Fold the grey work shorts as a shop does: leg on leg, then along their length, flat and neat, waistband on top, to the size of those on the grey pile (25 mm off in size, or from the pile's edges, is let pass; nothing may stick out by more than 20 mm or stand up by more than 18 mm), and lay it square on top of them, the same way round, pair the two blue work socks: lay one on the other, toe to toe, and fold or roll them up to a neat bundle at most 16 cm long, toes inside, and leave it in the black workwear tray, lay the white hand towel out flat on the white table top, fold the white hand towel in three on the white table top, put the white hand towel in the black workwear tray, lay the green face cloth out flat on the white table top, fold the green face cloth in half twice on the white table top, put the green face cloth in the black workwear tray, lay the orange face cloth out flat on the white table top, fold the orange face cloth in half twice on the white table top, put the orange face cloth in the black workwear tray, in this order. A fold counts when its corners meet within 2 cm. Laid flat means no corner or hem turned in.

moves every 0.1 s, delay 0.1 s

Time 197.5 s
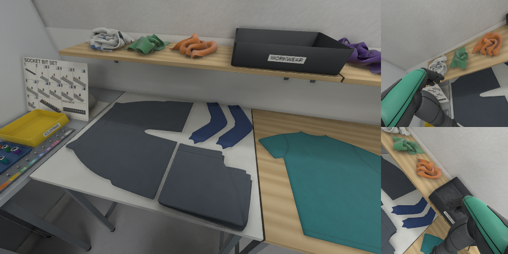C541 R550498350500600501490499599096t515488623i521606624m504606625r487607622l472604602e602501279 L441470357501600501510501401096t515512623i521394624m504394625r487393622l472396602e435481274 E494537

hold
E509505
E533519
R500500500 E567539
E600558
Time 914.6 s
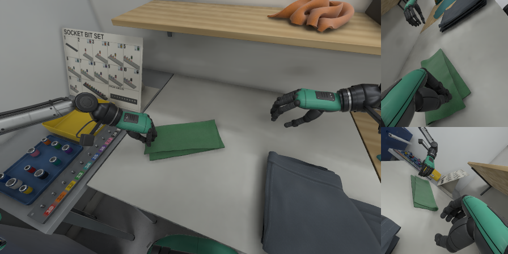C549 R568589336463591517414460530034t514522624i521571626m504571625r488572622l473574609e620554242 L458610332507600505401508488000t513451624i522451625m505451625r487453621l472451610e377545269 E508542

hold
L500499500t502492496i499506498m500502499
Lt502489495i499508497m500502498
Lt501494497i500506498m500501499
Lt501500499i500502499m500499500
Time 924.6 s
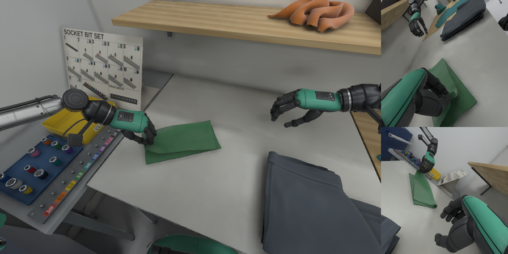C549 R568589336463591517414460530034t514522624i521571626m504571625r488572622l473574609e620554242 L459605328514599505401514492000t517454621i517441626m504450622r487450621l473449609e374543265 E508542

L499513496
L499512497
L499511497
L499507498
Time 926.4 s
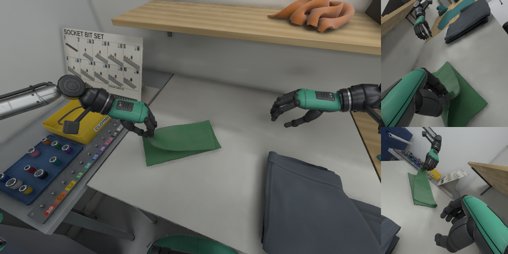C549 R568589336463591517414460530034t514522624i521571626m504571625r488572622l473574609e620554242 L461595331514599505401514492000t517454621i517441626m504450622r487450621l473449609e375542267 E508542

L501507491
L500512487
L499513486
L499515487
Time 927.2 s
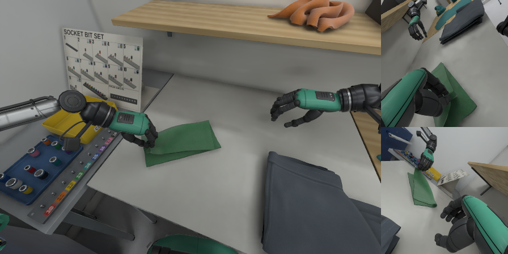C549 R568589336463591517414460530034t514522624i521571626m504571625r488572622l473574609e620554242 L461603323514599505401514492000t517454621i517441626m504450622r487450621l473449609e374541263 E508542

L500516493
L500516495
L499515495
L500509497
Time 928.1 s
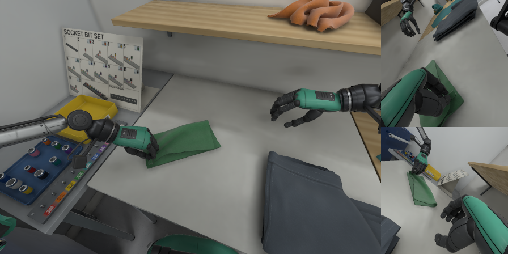C549 R568589336463591517414460530034t514522624i521571626m504571625r488572622l473574609e620554242 L461612319514599505401514492000t517454621i517441626m504450622r487450621l473449609e373543262 E508542

R496496494496510499500i500501500l500501500 L510477511499488500500
R495495492495511499500 L513472512499486499500
R495495492495511500500 L514472512499486499500
R495495492495512499500 L513473512499486500500
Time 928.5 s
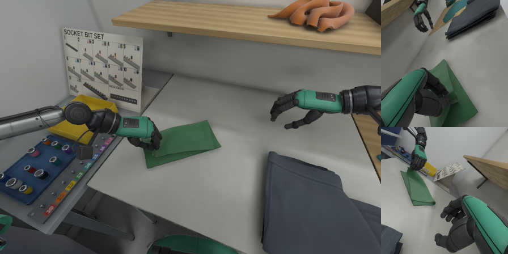C549 R566588334466593516418463544034t514522624i521572626m504571625r488572622l473574609e621551238 L465603324514599506404515475000t517453621i517440626m504450623r487450621l473449609e374542263 E508542

R495495492495512499500t501499500m500501500r500501500 L513473513499486500500e502497508
R496495492495512499500 L513473513499485499500
R496495492495511500500 L513473512499485499500t503473484
R495495493495511501500 L513473510500485499500
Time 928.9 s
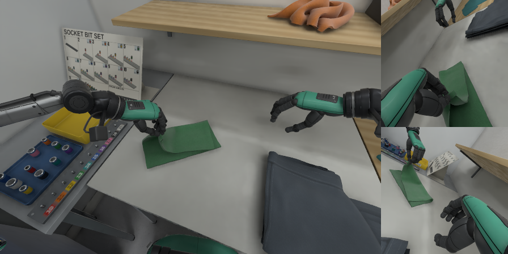C549 R564586330470594514427468561036t515522624i521572626m504572625r488573622l473575609e624546232 L471591329513599507412515455000t517453621i517441626m504450623r487450621l473449609e375541266 E508542

R495495493494510502500i500501500l500501500 L513472507501486499500
R495495492493510503500 L513472506502485499500
R495495493493510504500 L514472506502485499500m501506497
R495495493493510504500 L514472507501485499500
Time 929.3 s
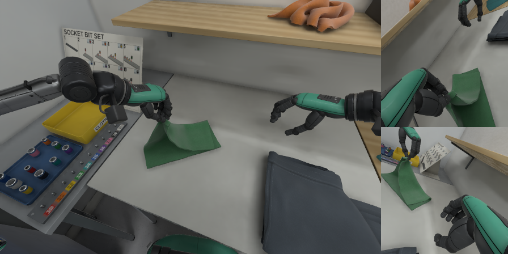C549 R562584327469594510439472574036t515521624i521573626m504572625r488573622l473575609e625542228 L476579333512599511424517437000t518453621i517441626m504449623r487450621l473449609e377542271 E508542

R496495493493510503500t500499500m500501500r500501500 L514473507501485499500i503525489
R495495492493510503500 L513473507502485498500
R495496492493510503500 L513472506502485498500r500501500e516497523
R495495492493510503500 L514472506501486499500
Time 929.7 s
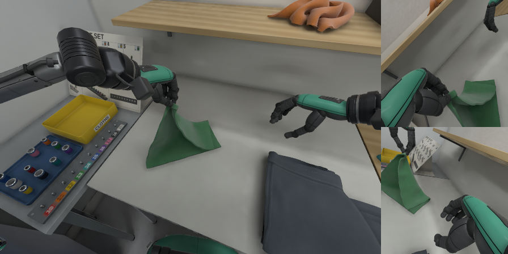C549 R560582324465594505453477585037t515521624i521573626m504573625r488574622l473575609e625539226 L482567336512598516440520422000t519452621i519440626m505453621r487450621l473449609e382543280 E508542

R495495493493510504500l500501500 L514473506501486499500
R496496494494509505500 L512475504503486499500t501474485m500501500
R496497494495508505500 L511478501504486499500
R496498494496508506500 L510479499504486500500
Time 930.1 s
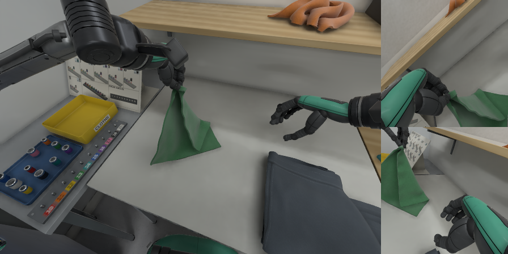C549 R558580321459591502467483593038t515521624i521573626m504573625r488574622l473576609e625536223 L488556338510597521459523412000t519451620i519439626m505455620r487451621l473449609e391541290 E508542

R497498494496509506500t500499500i500501500m500501500r500501500 L510479498504486500500i501527489m500501500l500501500
R496498494495509506500 L511479499504486499500
R496498494495508506500 L511480499504486499500r500501500
R496498494495508506500 L510480499503487500500t501476485i501528488e528484517
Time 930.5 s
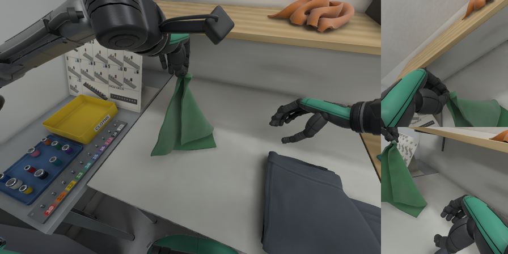C549 R556579318451587502481488597039t515520624i521574626m504574625r488575622l473576609e625534220 L492547338506596528479529407000t519449620i518438627m505456621r487451621l473449609e402538300 E508542

R497498494495508506500t500499500l500501500 L510479500503487500500m500501500e527481515
R496498494496508506500 L510479500504486499500e528479513
R497498495496508505500 L510481499504487499500i499529488e525474509
R498499496497505503500 L506488499502492500500t501480487l500501500
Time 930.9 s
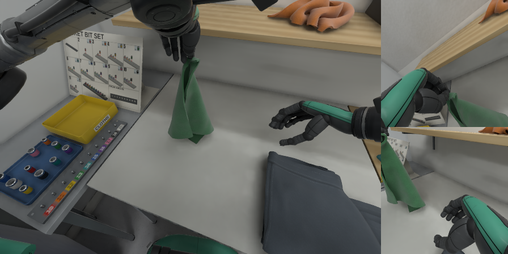C549 R554578316444583502494493600040t515519624i521574626m504574625r488575622l473577609e625531218 L496538338501594534499534406000t519445618i521438627m505456621r487452621l473450609e414530306 E508542

hold
Lm500501499r500501500
Li497529487
hold
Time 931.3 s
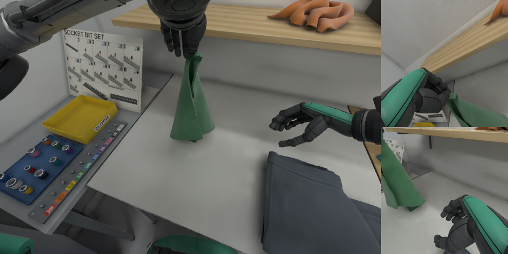C549 R553578315443582503497495600040t515519624i521574626m504574625r488575622l473577609e625530217 L497536338499594534503534406000t520445618i522438628m505457620r487452621l473451609e417526307 E508542

R500496500 L500496499e502504501
R500488499e500491499 L500488498501500500500e506506501
R500480499501500500500e500484498 L500480498e509504499
R500476499e500481498 L500475499e509498497
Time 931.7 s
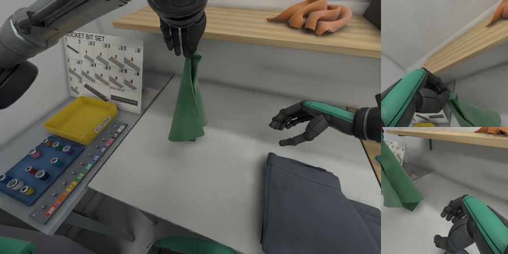C548 R553577316443582503497495600040t515519624i521574626m504574625r488575622l473577609e625531217 L497535338499594535503535406000t519445618i521438628m505457620r487453621l473451609e419530308 E508542

R500477499e500482500 L500477499e506492496
R500482500e500484501 L500481500e504490495
R500488501499500500500e500488501 L500488502e501491495
Le500497497
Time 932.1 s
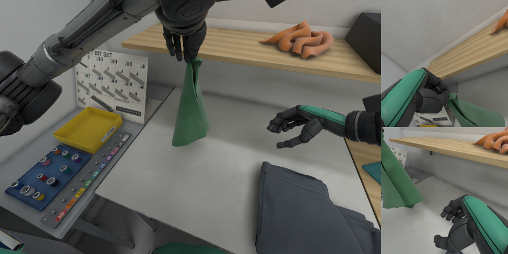C546 R554578320443582503497494600040t515519624i521574626m504574625r488575622l473577609e625534221 L498536342499594535503535406000t519445618i521438628m505457620r487453621l473451609e422538311 E508542

L500501501499500500500
R500499500
R500496500 L501496500
R500495500e500497500 L500495499e500496499
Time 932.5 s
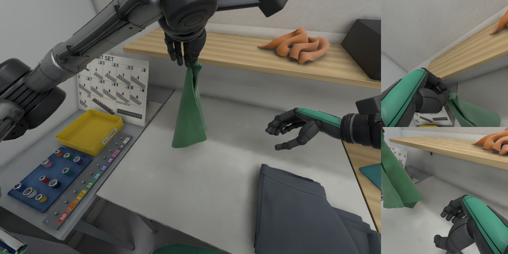C546 R554580321443582503497495600040t515519624i521574626m504574625r488575622l473577609e625535222 L498538343499594534503534406000t519445618i521438628m505457620r487453621l473451609e423539311 E508542

R500495500 L500495499
R500495500 L500495499
R500496499e500496500 L500496500e500498499
R500495500e500494499 L500494500e500496498
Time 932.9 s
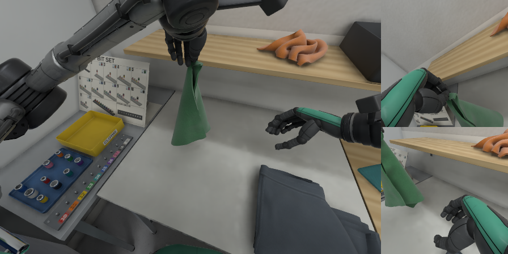C546 R554579321443582503497495600040t515519624i521574626m504574625r488575622l473577609e625535222 L498538344499594534503534406000t519445618i521438628m505457620r487453621l473451609e423539311 E508542

R500495500 L500494500
R499496499e500497500 L500496499e500498499
R500495500 L500496500e500497499
R500495500 L500495500
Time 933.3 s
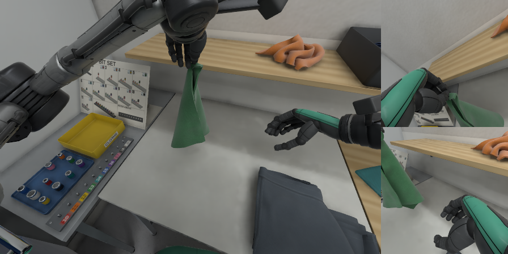C545 R554580322443582503497495600040t515519624i521574626m504574625r488575622l473577609e625536223 L498538345499594534503534406000t519445618i521438628m505457620r487453621l473451609e423541312 E508542

L499497500
R500497500e500498500 L500497500e500499499
L500497500
R500498500
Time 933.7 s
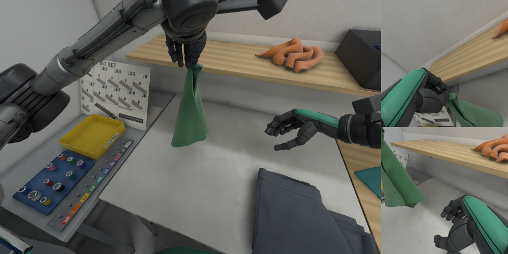C545 R554580323443582503497495600040t515519624i521574626m504574625r488575622l473577609e625536223 L499538345499594534503534406000t519445618i521438628m505457620r487453621l473451609e424541312 E508542

hold
hold
hold
E497493
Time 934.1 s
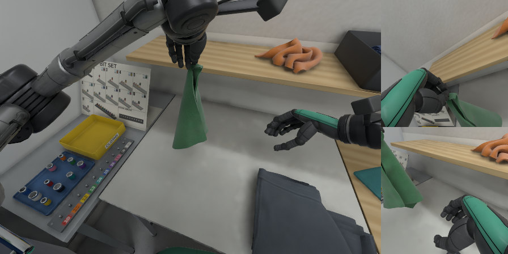C545 R554580323443582503497495600040t515519624i521574626m504574625r488575622l473577609e625536223 L498538345499594534503534406000t519445618i521438628m505457620r487453621l473451609e424541312 E508542

E488472
E476447
E469431
E472438
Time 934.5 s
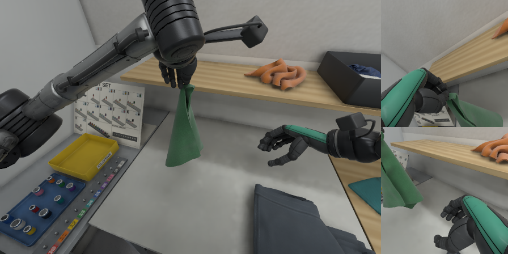C537 R549582325443582499491495599040t515519624i521574626m504574625r488575622l473577609e626538230 L492541344497594534509534407000t519445618i521438628m505457620r487453621l473451609e419543306 E505534

E482460
hold
hold
hold
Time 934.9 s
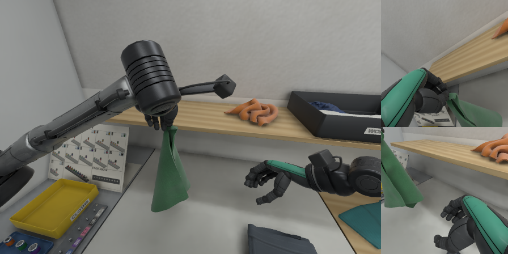C527 R541586327443582494483495598040t515519624i521574626m504574625r488575622l473577609e626542239 L483544341494594534516534408000t519445618i521438628m505457620r487453621l473451609e413546298 E500524

hold
hold
hold
hold
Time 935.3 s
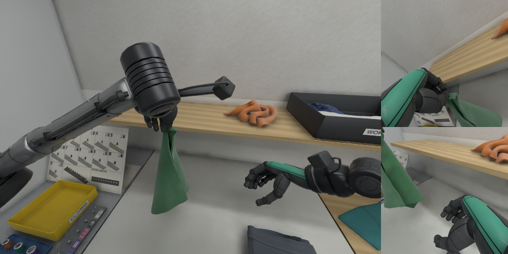C527 R541586327443582494483495598040t515519624i521574626m504574625r488575622l473577609e626542239 L482544341494594534516534408000t519445618i521438628m505457620r487453621l473451609e413546298 E500524

hold
hold
hold
hold
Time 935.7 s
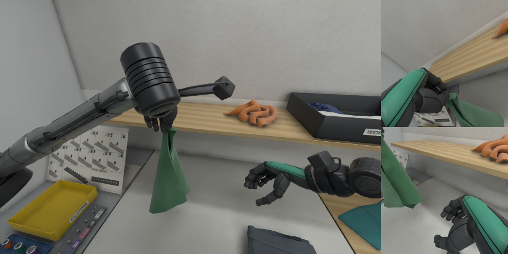C527 R541586327443582494483495598040t515519624i521574626m504574625r488575622l473577609e626542239 L482544341494594534516534408000t519445618i521438628m505457620r487453621l473451609e413546298 E500524

hold
hold
hold
hold
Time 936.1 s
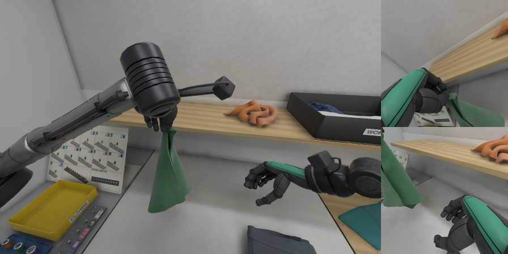C527 R541586327443582494483495598040t515519624i521574626m504574625r488575622l473577609e626542239 L482544341494594534516534408000t519445618i521438628m505457620r487453621l473451609e413546298 E500524

hold
hold
hold
hold
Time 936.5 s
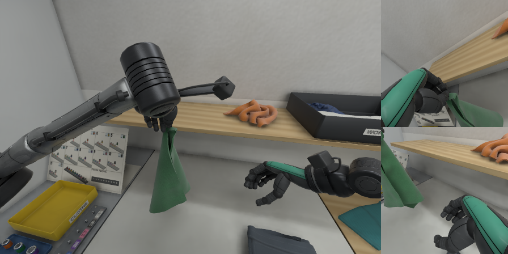C527 R541586327443582494483495598040t515519624i521574626m504574625r488575622l473577609e626542239 L482544341494594534516534408000t519445618i521438628m505457620r487453621l473451609e413546298 E500524

hold
hold
hold
R485502506496499505500t500502500i500498500m500498500r500498500l500498500
R471504512493498510500t500505499i500496499r500496500l500496500
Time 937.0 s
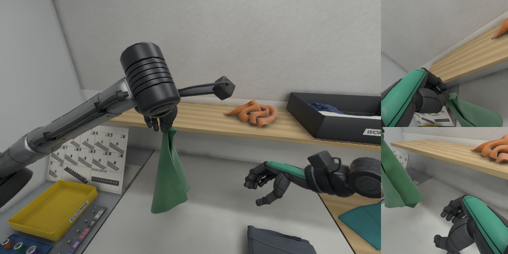C527 R541586327443582494483495598040t515519624i521574626m504574625r488575622l473577609e626542239 L482544341494594534516534408000t519445618i521438628m505457620r487453621l473451609e413546298 E500524

R465505515491498512500t500502500m500498500r500498500l500498500
R465504515491498512500t500504499i500496499r500496500l500496500
R465504514492498511500t501514498i500492499m500496499
R465505513492499511500t500503501i500498501m500496500l500497500
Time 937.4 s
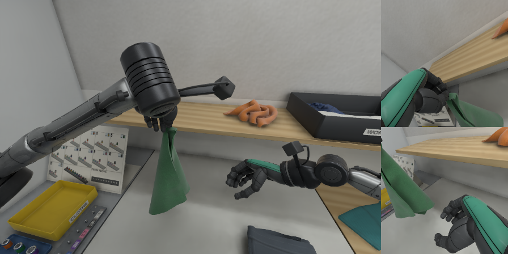C527 R527587332431570482479504598034t515522624i521570625m504572625r488571622l473574609e621558252 L482544341494594534516534408000t519445618i521438628m505457620r487453621l473451609e413546297 E500524

R468505509492500510500t500507499i500497500m500496499
R472507504493500509500t499495501i500503500m500499500
R474508502493500508500i500502500
R474508502493500508500
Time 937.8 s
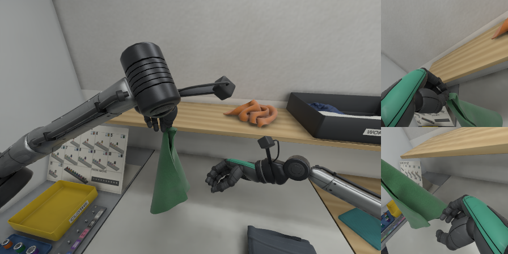C527 R512589336421556474476512596022t515530623i521566625m504568625r488569622l473571609e613569262 L482544341494594534516534408000t519445618i521438628m505457620r487453621l473451609e413546297 E500524

R474507502493501508500
R475507502493501508500
R484504501496500505500
hold
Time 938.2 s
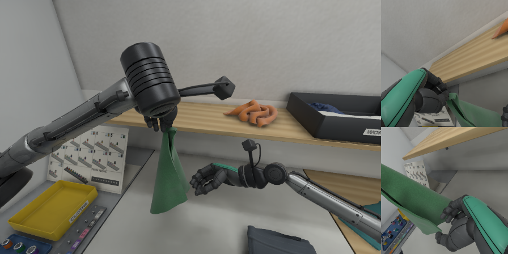C527 R501592337415543468475520595028t515526624i521568625m504568625r488569622l473571609e606576267 L482544341494594534516534408000t519445618i521438628m505457620r487453621l473451609e413546298 E500524

hold
hold
hold
hold
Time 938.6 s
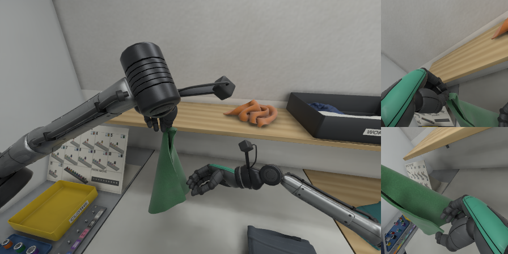C527 R499592337415541468474521594028t515526624i521568625m504568625r488569622l473571609e605577267 L482544341494594534516534408000t519445618i521438628m505457620r487453621l473451609e413546298 E500524

hold
hold
hold
hold
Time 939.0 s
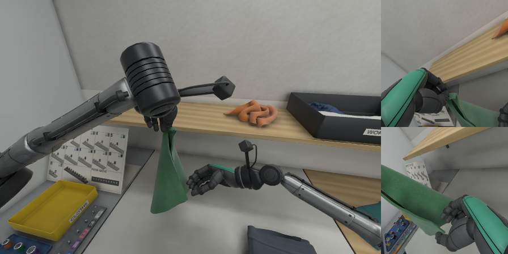C527 R499592337415541468474521594028t515526624i521568625m504568625r488569622l473571609e605577267 L482544341494594534516534408000t519445618i521438628m505457620r487453621l473451609e413546297 E500524

hold
R493508498t500501500i500499500m500499500r500499500l500499500
R486515497t501503500i500498500m500500501
R484514495t501500500i500499500m500499500
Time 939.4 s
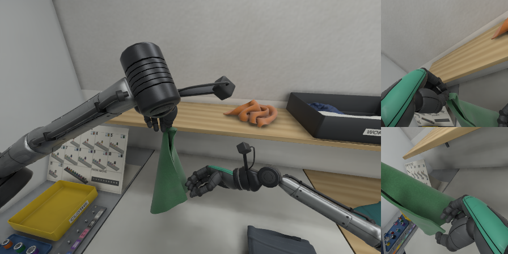C527 R497595337415541467474521594027t515526624i521568625m504568625r488569622l473571609e604577267 L482544341494594534516534408000t519445618i521438628m505457620r487453621l473451609e413546298 E500524

R486509495t501503500i500498500
R486507494t500499500i500501500
R487506495
R492503497i500501500
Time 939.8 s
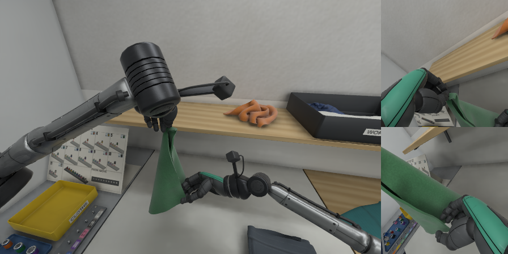C527 R491599334415541467474521594024t515528624i521567625m504567625r488568622l473570609e601581268 L482544341494594534516534408000t519445618i521438628m505457620r487453621l473451609e413546298 E500524

hold
R500500499
hold
Rt500499500
Rt500504500i500495500m500496500r500495500l500495500
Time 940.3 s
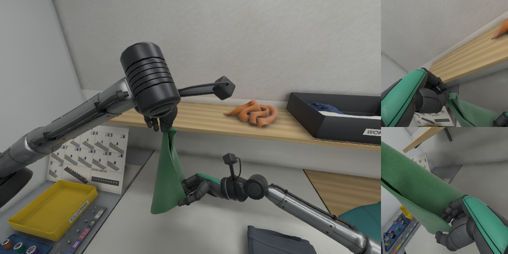C527 R490600334415541468474521594026t515527624i521568625m504567625r488568622l473570609e600581269 L482544341494594534516534408000t519445618i521438628m505457620r487453621l473451609e413546298 E500524

hold
Ri500495500m500496500r500495500l500495500
Rt500503500i500496500m500496500r500496500l500496500
Rt500503500
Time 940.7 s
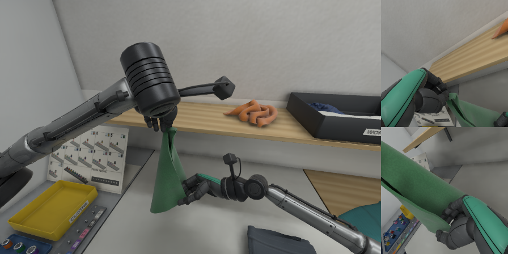C527 R490600334415541468474521594018t515530624i521563625m504564625r488563622l472565609e600581269 L482544341494594534516534408000t519445618i521438628m505457620r487453621l473451609e413546298 E500524

Rt500503499i500498499m500499500
Rt501512497i500493498m500497499
Rt500501500i500499500m501500500r500498500l500498500
Rt500508498i500496499m500498499r500495500l500495500
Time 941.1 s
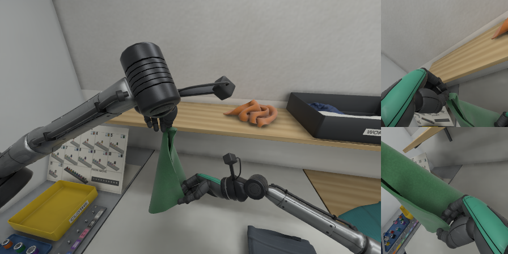C527 R490600334415541468474521594010t516535623i521559624m504561625r488561622l472563609e600581269 L482544341494594534516534408000t519445618i521438628m505457620r487453621l473451609e413546298 E500524

Rt502519492i499490496m500494498r500495500l500495500
Rt504532483i499482492m500490496r500496500l500496500
hold
Ri499482493m500494498r500498500l500498500
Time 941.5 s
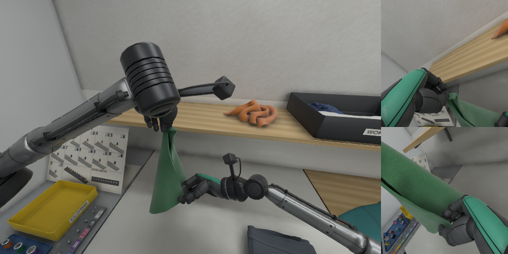C527 R490600334415541468474521594000t516542622i521556624m504555623r488556622l472558609e600581269 L482544341494594534516534408000t519445618i521438628m505457620r487453621l473451609e413546298 E500524

Rt504527485r500498500l500498500
Rt504528485i498481492m501494498r500497500l500498500
Rt504529484i498480491m501493497r500497500l500497500
hold
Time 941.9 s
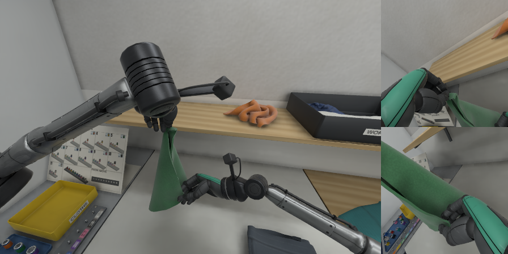C527 R490600334415541468474521594000t516543621i521556625m504554623r488553622l472555609e600581269 L482544341494594534516534408000t519445618i521438628m505457620r487453621l473451609e413546298 E500524

Rt504529484
Rr500499500
hold
Ri498479491m500492497l500499500
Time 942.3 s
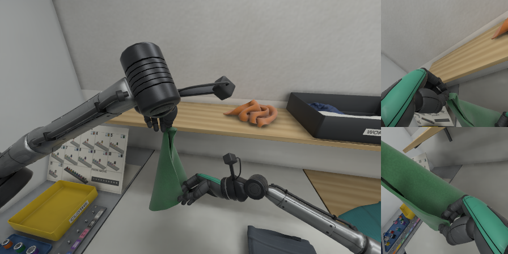C527 R490600334415541468474521594000t516543622i521556625m504554623r488551622l472553609e600581269 L482544341494594534516534408000t519445618i521438628m505457620r487453621l473451609e413546298 E500524

Rt504530483
hold
Ri497479491r500499500l500499500
Rm501492496
Rt504531483
Ri498479490r500499500l500499500
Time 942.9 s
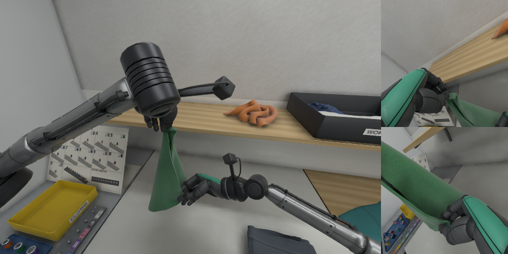C527 R490600334415541468474521594000t515543622i522554625m504552624r488550622l472552609e600581269 L482544341494594534516534408000t519445618i521438628m505457620r487453621l473451609e413546298 E500524

Rm501492496r500499500
Rt505532482i498478490m501491496
Rr500499500
Rl500499500
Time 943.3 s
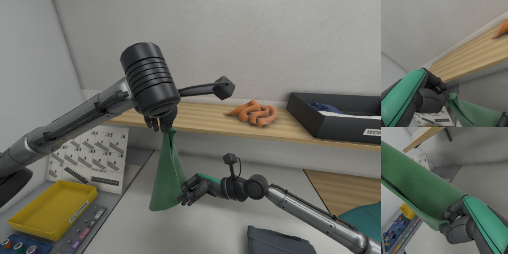C527 R490600334415541468474521594000t515543622i521555626m504553624r488549622l472551609e600581269 L482544341494594534516534408000t519445618i521438628m505457620r487453621l473451609e413546298 E500524

Rr500499500
hold
hold
hold
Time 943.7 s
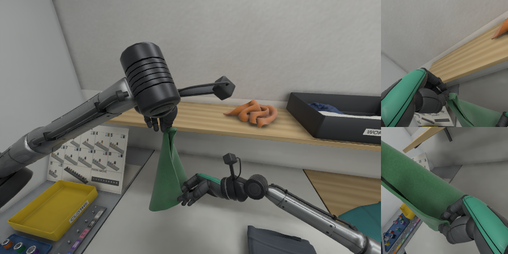C527 R490600334415541468474521594000t515543623i522554626m504552624r488548622l472550609e600581269 L482544341494594534516534408000t519445618i521438628m505457620r487453621l473451609e413546298 E500524

hold
hold
hold
hold
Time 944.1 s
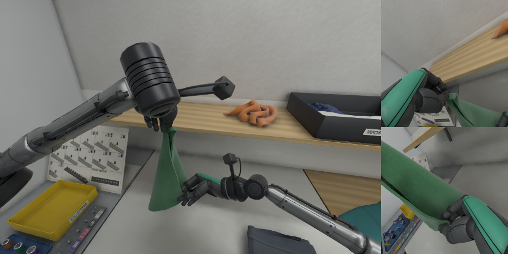C527 R490600334415541468474521594000t515543623i522554626m504552624r488548622l472550609e600581269 L482544341494594534516534408000t519445618i521438628m505457620r487453621l473451609e413546298 E500524

hold
hold
R503494501503500496500 L491499500500501500500e489496495
R506489502506499491500 L482499500499503500500e474491488
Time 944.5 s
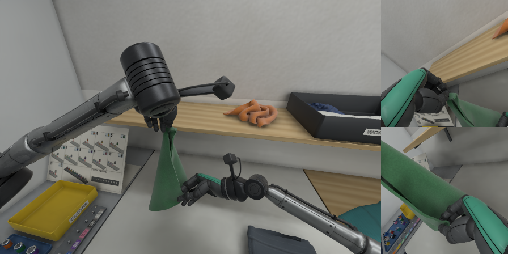C527 R490600334415542468474520594000t515543623i522554626m504552624r488548622l472550609e600581269 L482544341494594534516534407000t519445618i521438628m505457620r487453621l473451609e413546297 E500524

R507487501508499489500 L478500500499503500500e471489485
R506488501508499489500 L478500500499503500500e473491484
R506487501508499489500 L479500500498503500500e477496485
R507487502508499489500 L479499501498503500500e479500485
